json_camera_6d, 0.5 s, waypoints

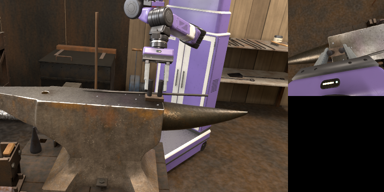R 42 -31 949, -8 99 -7, -100 -8 -4, 56. Camera 713, 8 -92 -37
{"arm": {"position": [0.042, -0.031, 0.949], "rotation": [0.049, -0.068, -0.996, -0.996, -0.079, -0.044], "gripper": 0.056}}

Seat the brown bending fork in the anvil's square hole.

{"arm": {"position": [0.042, -0.028, 0.949], "rotation": [0.048, -0.070, -0.996, -0.996, -0.074, -0.042], "gripper": 0.067}}
